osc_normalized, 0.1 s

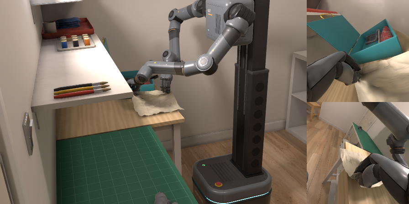R 379 -119 843, 6 10 -99, 51 85 12, 0, tips 14 46 120, 24 55 124, 6 57 124, -13 51 121. L 592 -121 852, 9 -24 -97, -36 90 -26, 0, tips 16 -46 121, 24 -56 124, 6 -54 124, -13 -51 121. Base. Camera 957 1779 1581, -23 -90 -38, -96 27 -6

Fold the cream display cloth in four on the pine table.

[0.000, 0.000, 0.000, 0.000, 0.000, 0.000, 1.00, 0.000, 0.000, 0.000, 0.000, 0.000, 0.000, 0.000, 0.000, 0.000, 0.000, 0.000, 0.000, 0.000, 0.000, 0.000, 0.000, 0.000, 0.000, 1.00, 0.000, 0.000, 0.000, 0.000, 0.000, 0.000, 0.000, 0.000, 0.000, 0.000, 0.000, 0.000, 0.000, 0.000, 0.000]
